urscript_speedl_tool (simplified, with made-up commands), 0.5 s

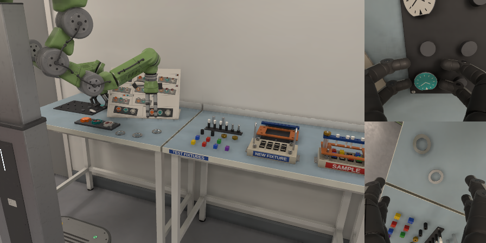R -145 476 1413, 0 100 0, -9 0 100, 126, tips 18 -74 147, 18 74 147, -18 74 147, -18 -74 147. L -505 602 1825, 0 100 0, -91 0 41, 44, tips 18 30 131, 18 -30 131, -18 -30 130, -18 30 131. Base. Camera 612, 0 36 93, 100 -1 0

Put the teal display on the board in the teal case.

right: speedl(in_tool([0.000, 0.000, 0.000, 0.00, 0.00, 0.00]), a=5)
right: rq_move(0)
right: set_thumb([0.000, 0.000, 0.000])
right: set_index([0.000, 0.000, 0.000])
right: set_middle([0.000, 0.000, 0.000])
right: set_ring([0.000, 0.000, 0.000])
left: speedl(in_tool([0.001, 0.001, 0.000, 0.00, 0.00, 0.00]), a=5)
left: rq_move(194)
left: set_thumb([0.000, -0.012, 0.000])
left: set_index([0.000, 0.017, 0.000])
left: set_middle([0.000, 0.015, 0.002])
left: set_ring([0.000, -0.016, 0.002])
set_base([0.000, 0.000, 0.000])
